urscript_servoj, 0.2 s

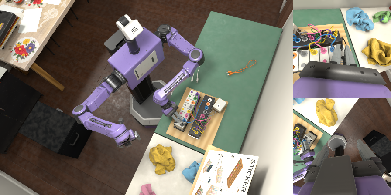R joints 154 66 52 91 -8 -146 101, 441 -419 1208, 0 0 -100, -36 -93 0, 94. L joints 95 3 79 101 10 105 69, 506 -104 984, 76 -3 -65, -4 -100 0, 14. Torso joints 750. Base. Camera 836 -377 2490, -37 15 -92, 70 70 -17
servoj([2.6945, 1.1606, 0.9016, 1.5897, -0.1375, -2.5524, 1.7576]) # right
rq_move(0) # right
servoj([1.6568, 0.0499, 1.3764, 1.7638, 0.1806, 1.8247, 1.2120]) # left
rq_move(216) # left
set_torso([0.750])
set_base([0.000, 0.000, 0.0000])

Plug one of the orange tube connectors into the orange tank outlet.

servoj([2.6928, 1.1593, 0.9023, 1.5884, -0.1383, -2.5513, 1.7565]) # right
servoj([1.6317, 0.0490, 1.3734, 1.7160, 0.1779, 1.7824, 1.2033]) # left
set_base([0.000, 0.000, -0.0002])
